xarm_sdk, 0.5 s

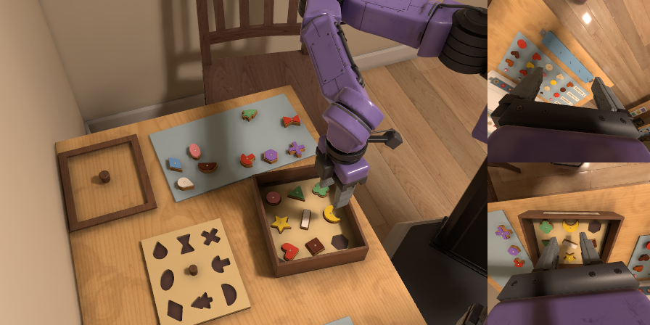R 384 -323 895, 0 0 -100, 50 87 0, 41. L 581 5 1028, 0 0 -100, 0 100 0, 94. Base. Camera 921 -141 1694, -49 -36 -80, -59 80 0
right.set_servo_cartesian([384.1, -323.3, 894.7, 179.9, 0.1, 150.1])
right.set_gripper_position(371)
left.set_servo_cartesian([581.0, 4.8, 1027.6, -180.0, 0.0, 179.9])
left.set_gripper_position(850)
base.move(0.0, 0.0, 0.0)

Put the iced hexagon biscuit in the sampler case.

right.set_servo_cartesian([358.1, -412.1, 894.1, 180.1, -0.1, 152.5])
left.set_servo_cartesian([580.8, 4.5, 1027.8, -180.0, 0.1, 179.9])
base.move(0.2, 0.0, 0.0)
